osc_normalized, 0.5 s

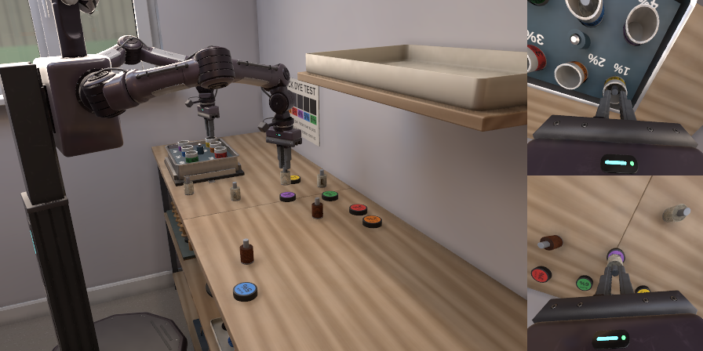R 574 -320 124, 0 0 -100, -28 96 0, 12. L 591 250 121, 0 0 -100, -2 100 0, 15. Base. Camera -225 -1463 587, 50 80 -33, 84 -55 -6

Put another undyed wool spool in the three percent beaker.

[-0.046, 0.703, 0.180, -0.003, -0.003, -0.001, 1.00, -0.001, 0.003, 0.000, 0.000, 0.000, 0.000, 0.72, 0.000, 0.000, 0.000]
